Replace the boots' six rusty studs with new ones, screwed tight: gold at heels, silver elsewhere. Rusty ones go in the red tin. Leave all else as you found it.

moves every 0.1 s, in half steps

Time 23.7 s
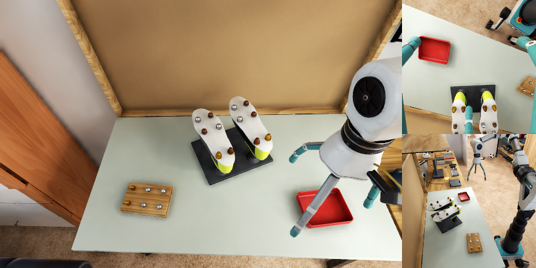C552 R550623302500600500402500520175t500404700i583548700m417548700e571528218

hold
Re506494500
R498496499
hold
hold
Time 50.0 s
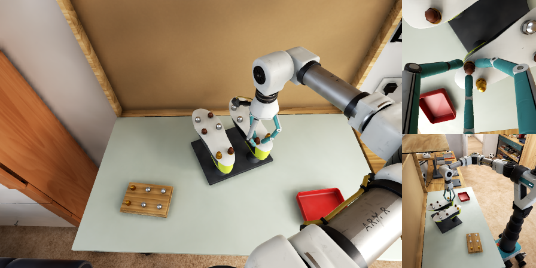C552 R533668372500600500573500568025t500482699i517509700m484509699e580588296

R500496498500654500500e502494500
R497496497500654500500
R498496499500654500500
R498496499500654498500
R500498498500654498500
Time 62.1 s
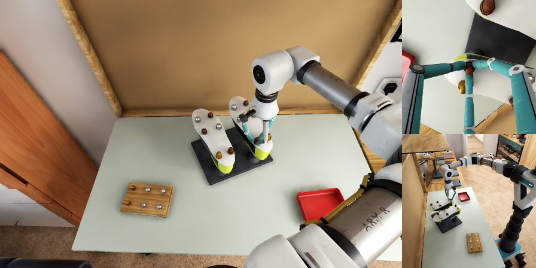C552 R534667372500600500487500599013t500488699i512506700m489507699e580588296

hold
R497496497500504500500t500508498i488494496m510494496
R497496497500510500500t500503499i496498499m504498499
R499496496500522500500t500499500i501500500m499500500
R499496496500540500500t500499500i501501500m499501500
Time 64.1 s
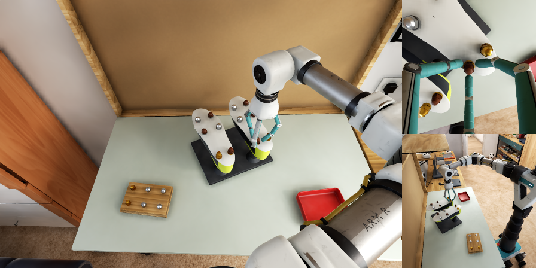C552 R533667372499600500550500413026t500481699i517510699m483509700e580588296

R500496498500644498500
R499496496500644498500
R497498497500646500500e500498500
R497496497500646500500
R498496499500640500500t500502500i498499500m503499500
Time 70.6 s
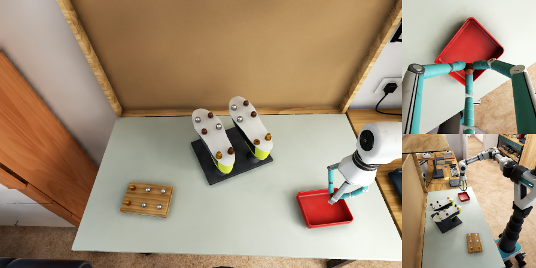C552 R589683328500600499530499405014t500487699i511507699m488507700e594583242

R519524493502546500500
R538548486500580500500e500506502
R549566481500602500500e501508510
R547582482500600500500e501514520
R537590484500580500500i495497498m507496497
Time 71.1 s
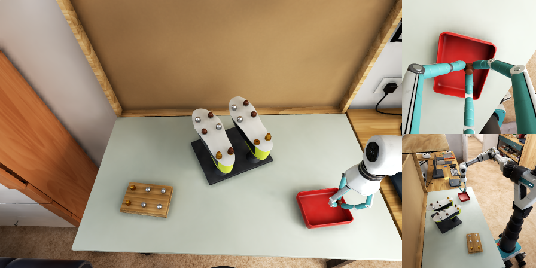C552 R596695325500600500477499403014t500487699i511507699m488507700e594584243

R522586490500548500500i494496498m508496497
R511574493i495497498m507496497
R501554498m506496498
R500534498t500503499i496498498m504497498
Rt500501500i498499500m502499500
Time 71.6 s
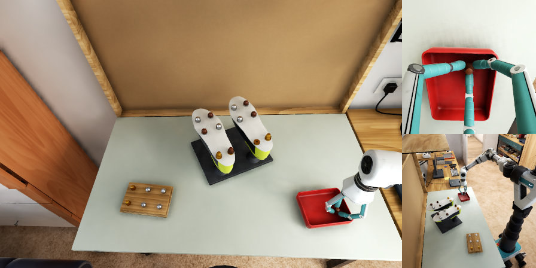C552 R599708325499600499462499407014t500486699i512507699m489507700e594586249

R498506499t500499500i501500500m499500500
R498500499t500499500i501501500m499501500
Rt500498500i502501500m498501500
Rt500497500i502501500m498501500
Rt500497500i503501500m497501500
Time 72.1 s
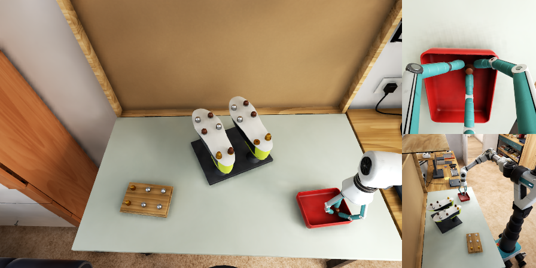C552 R599708325500600500463499407020t500483699i515508699m486508700e594586250

Ri502501500m497502500
Rt500499500i501501500
Rt500499500i501501500
hold
Rm500500499
hold
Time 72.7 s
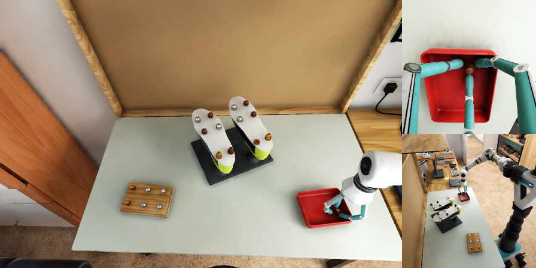C552 R599708325500600500463499407025t500481699i517509699m484510700e594586250

hold
hold
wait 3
R498488499
R496476499502502500500
R489456507502508500500
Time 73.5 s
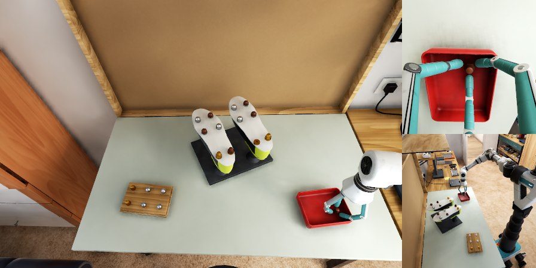C552 R599707325500600500462500407025t500481699i517509699m484510699e594586249

R480438518500516500500
R461426543500532500500e501504510
R445420566500546500500
R429418586500558500500
R421416594500566500500
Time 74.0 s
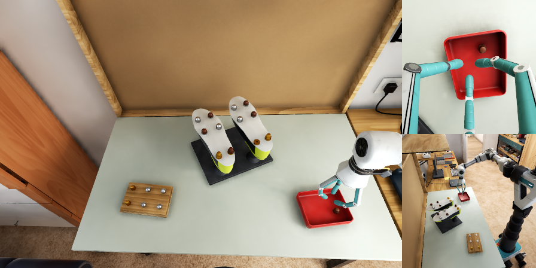C552 R592694334500600501443500418025t500481699i517509699m484510699e594585251

R416418600498570500500
R414416600498572500500
R413418603500572500500
R413416603500574500500
R412418601500574500500
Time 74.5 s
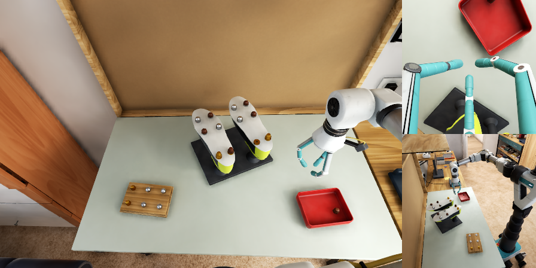C552 R575679354500600500412500453025t500481699i517509699m484510699e592586267

R414416600500574500500
R414416600500572500500
R415418602500572500500
R413422603500572500500e451488614
R411430603500574500500e442482614
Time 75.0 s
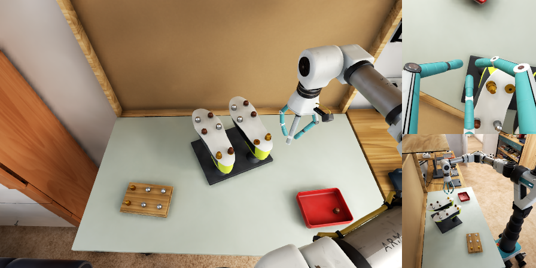C552 R559663374499600500400499500025t500481699i517509699m484510699e584586288

R409450606500574498500
R410470608500572498500
R410494608501570498500
R413510603502566500500
R427514585502554500500
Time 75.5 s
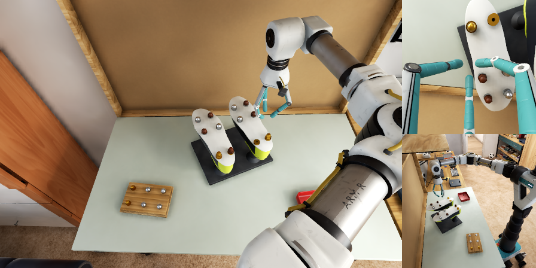C552 R542658396500600499412501547025t500481699i517509699m484510699e570584311

R445512561502540500500
R466506536502524500500
R483502515
hold
hold
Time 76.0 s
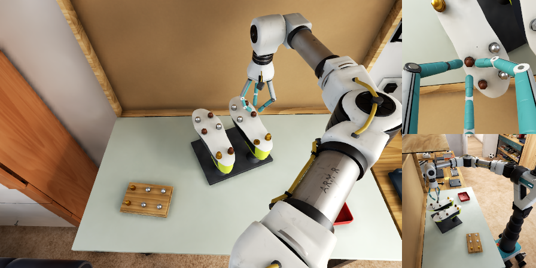C552 R535660404500600500422500562025t500481699i517509699m484510699e562585319

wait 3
R499496496
hold
hold
R499506496
R499518496
R497530497
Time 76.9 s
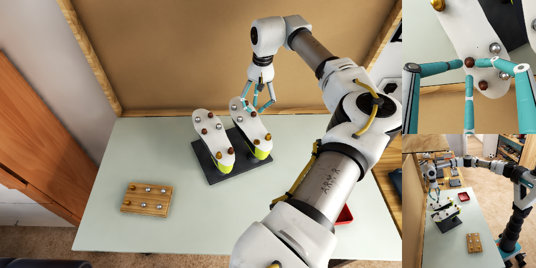C552 R535662404500600500422500562025t500481699i517509699m484510699e562585318

R497536497
R497532497
R497524497
R499514496
hold
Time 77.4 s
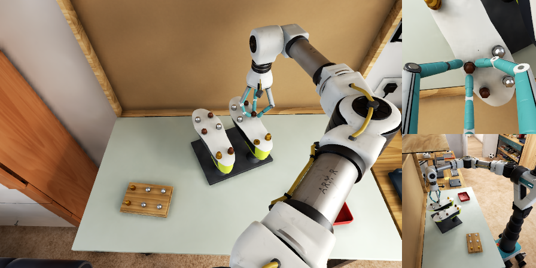C552 R535668404500600500422500562025t500481699i517509699m484510699e562588318

hold
Rt500502500i498499500m501499500
Rt500504500i496498500m503497500
Rt500504500
Rt500504500i496498500m503498500
Rt500504500i496498500m504498500
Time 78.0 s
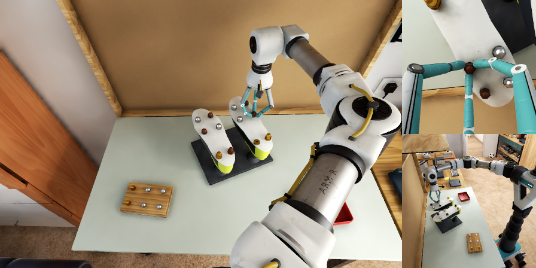C552 R535668404500600500422500562016t500487699i513507700m487507699e562588318

Rt500504500i500501500
Rt500499500i499500500m501500500
Rt500506497i490494496m509495496
Rt500512495i482489493m516491493
Rt500513495m516490493
R497496497500498500500t500512496
R497496497500488500500i483491493
R497496497500476500500
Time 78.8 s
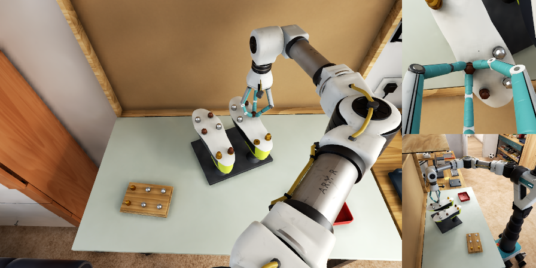C552 R535668404500600500420500560012t500488698i511507699m488506699e562588318

R497496497500462500500
R497496497500452500500m517492493
R500496498500444500500
R500496498502440500500i486489493m518494493
R498496499502438500500i487487494m519495493
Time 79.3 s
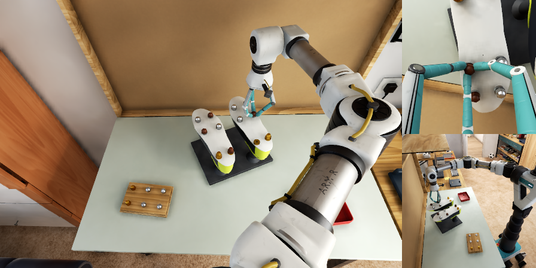C552 R535668404500600500405500530013t500488698i509509699m487504699e562588318

R498496499502436500500t500514495i486484492m522495492
R498496499500438500500t500515495i485482492m525495491
R498496500500444500500t500517493i484479490m529495489
R498496500500462500500i484478490m529496489
R498496499500478500500m529497490
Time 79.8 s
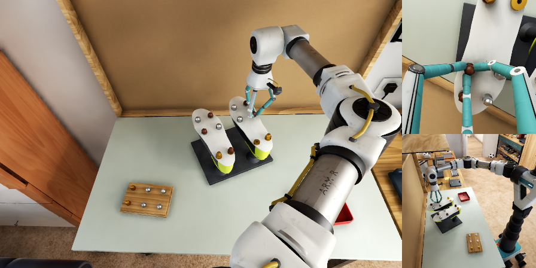C552 R535668404500600500400500495012t500489698i509509699m487503699e562588318

Rt499517494i484477490m529498489
hold
Ri478485490m523490490
Ri475489489m519487491
R498496492500492500500t500515495i475492491m515486493
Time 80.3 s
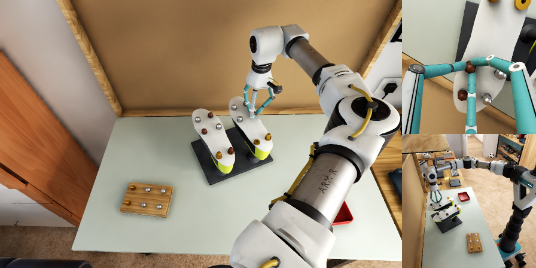C552 R535668404500600500400500492012t500489698i515502699m494510698e562588319

R498496492500454500500t500513496i477494492m512486494
R498496492500410500500t500512496i478495492m511487494e498496500
R498496492500376500500t500511496i480495493m511488494
R499496494500358500500i482494494m512490495
R499496496500352500500t500510497i485492494m514492495
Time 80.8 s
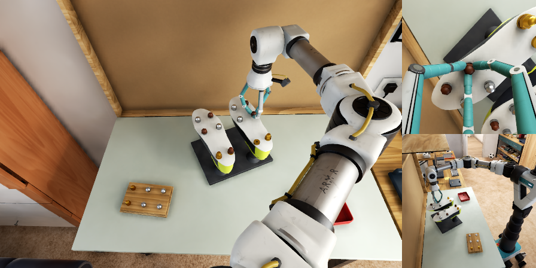C552 R535668404500600500426499433013t500488698i510508699m487505699e562588318

R497496497502348500500t500506499i493493497m511498497
R497496497502348500500
R499496496502348500500t500507498
R499498496500348500500
R499498496500346498500
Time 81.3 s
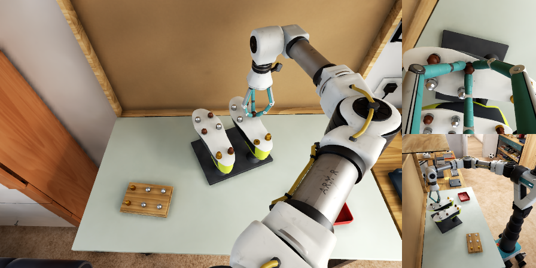C552 R535668404500600500519500402013t500487699i511507699m488506699e562588318

R499498496500346498500
R499496496500346500500e497498503
R499496496500348500500t500509497i490493496m513496496
R499496496500348500500t500510496i489492495m514495495
R501496496500348500500i488492495
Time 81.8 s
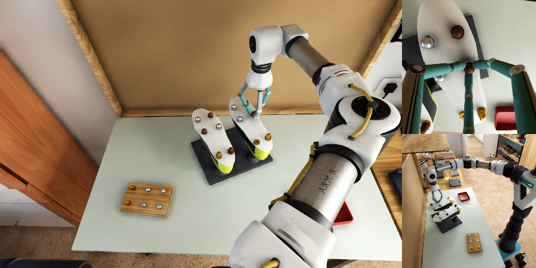C552 R534668404500600500594500465013t500487699i512506699m489506699e562588319

R501496496500348500500t500509497i489493496m512496496
R501496496500348500500t500510497i488492495m513495495
R499496496500348500500
R499496496500348500500
R500496498500348500500i487493495
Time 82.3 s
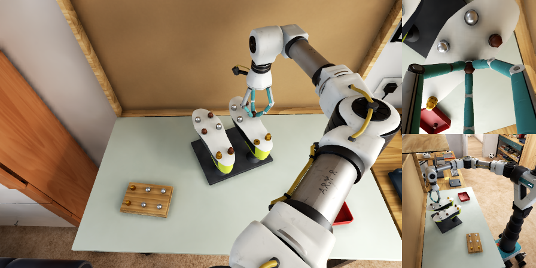C552 R535668404500600500578500562013t500487699i512506699m489506699e562588318

R500496498500348500500e497498503
R500496498500354500500
R500496498500392500500
hold
R500496498500474500500
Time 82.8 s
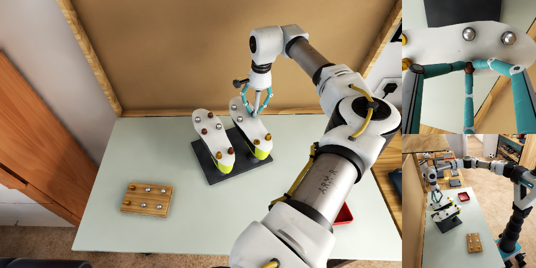C552 R535668404500600500514500599013t500487699i512506699m489506699e562588318

hold
hold
hold
R499496496500504500500t500508498i490495496m509495497
R499496496500510500500t500503499i497498499m503498499
R499496496500522500500t500499500i501500500m499500500
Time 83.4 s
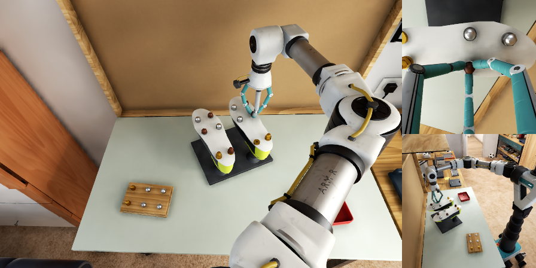C552 R535668404500600500513500599013t500487699i513506699m489506699e562588318

R499496496502540500500i501501500m499501500
R499498496502574500500t500498500i501501500m498501500
R497498497500608500500t500498500i501501500m498501500
R498498499500634500500t500497500i502502500m497501500
R498496499500646500500
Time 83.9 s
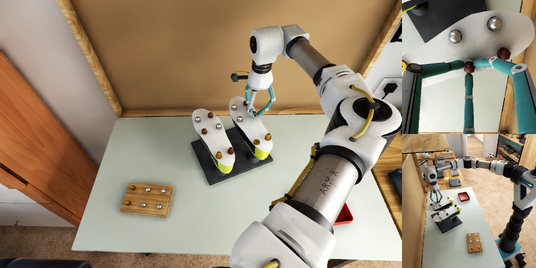C552 R535668404500600500560500580020t500484699i516508700m486508699e562588318

R498496499500652500500
R497496497500652500500e497498503
R497496497500654500500t500499500m499501500
R497496497500652500500
R499496496500654500500t500499500
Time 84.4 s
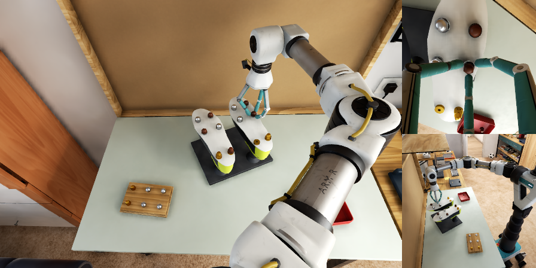C552 R535668404500600500599500490024t500482699i516509700m484509699e562588319

R499496496500652500500
R499498496500654500500i500501500
R497498497500652498500
R497498497500654498500
R498496499500652498500e495498503
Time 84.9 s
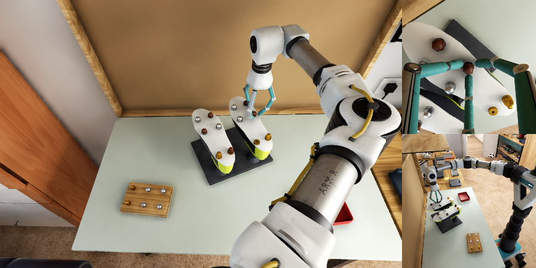C552 R535668404500600500543500410024t500482699i516510700m484509699e562588318

R498496499500654500500
R500496498502652500500t500499501
R499496496500654500500
R499496496500652500500
R497496497500654500500
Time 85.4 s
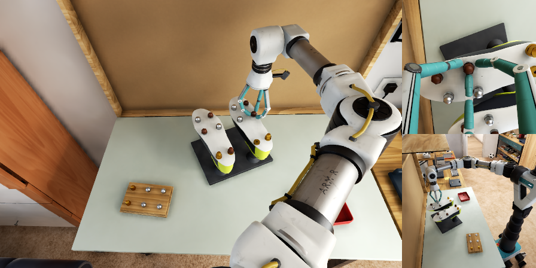C552 R535668404500600500444500417025t500481700i516510700m484509699e562588318

R497498497500654500500
R497498497500654500500e498498500
R499496496500652500500
R500496498500652500500
R500496498500648500500t500504500i497498500m502499501
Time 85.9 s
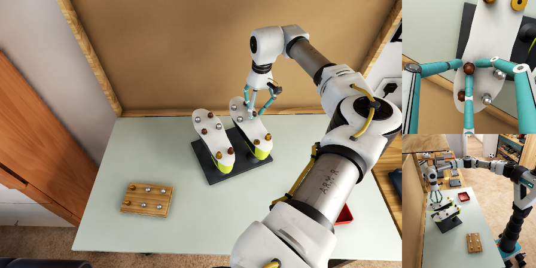C552 R535668404500600500400500505025t500480700i516510700m484509699e562587318

R498496499500624500500t500506500i495497500m504498501
R497496497500592500500t500506500
R497496497500558500500t500506500i495497500m505497500
R499498496500532500500t500506499i499500499m506497499
R500498498500508500500t500503499i497498499m504498499
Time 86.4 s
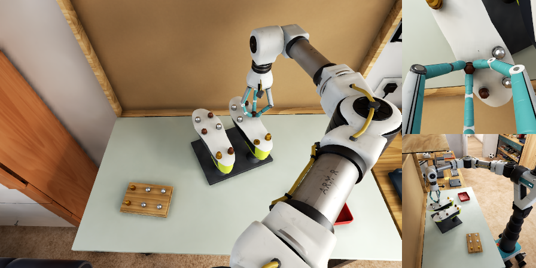C552 R535668404500600500421500562015t500487700i513507700m488507700e562588318

R500498498500486500500t500507497i491495496m508495496
R497496497500444500500t500508496i487493495m510492495
R497496497500404500500t500508497
R497496497500372500500m510494496
R497496497500358500500i490493496m511495496
